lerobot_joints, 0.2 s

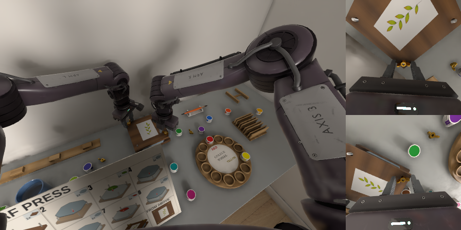R joints 112 0 -129 82 -54 26 27, 509 8 71, 0 0 -100, -55 -84 0, 42. L joints 101 27 -116 74 -73 11 22, 583 200 72, 3 6 -100, -90 43 0, 42. Torso joints 691. Base. Camera 137 -4 601, 67 -4 -74, -6 -100 0
{"right_j1.pos": 111.8, "right_j2.pos": -0.4, "right_j3.pos": -128.8, "right_j4.pos": 82.3, "right_j5.pos": -53.6, "right_j6.pos": 26.5, "right_j7.pos": 27.1, "right_grip.pos": 38, "left_j1.pos": 100.8, "left_j2.pos": 26.9, "left_j3.pos": -115.9, "left_j4.pos": 74.3, "left_j5.pos": -73.4, "left_j6.pos": 10.8, "left_j7.pos": 22.0, "left_grip.pos": 38, "t1.pos": 691.2, "forward.pos": 0.0, "left.pos": 0.0, "turn_left.pos": 0.0}

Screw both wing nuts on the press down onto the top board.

{"right_j1.pos": 114.6, "right_j2.pos": -2.5, "right_j3.pos": -133.1, "right_j4.pos": 83.2, "right_j5.pos": -48.3, "right_j6.pos": 29.2, "right_j7.pos": 0.9, "right_grip.pos": 38, "left_j1.pos": 99.9, "left_j2.pos": 27.5, "left_j3.pos": -114.6, "left_j4.pos": 72.0, "left_j5.pos": -73.8, "left_j6.pos": 13.7, "left_j7.pos": 48.6, "left_grip.pos": 38, "t1.pos": 691.1, "forward.pos": 0.0, "left.pos": 0.1, "turn_left.pos": 0.0}
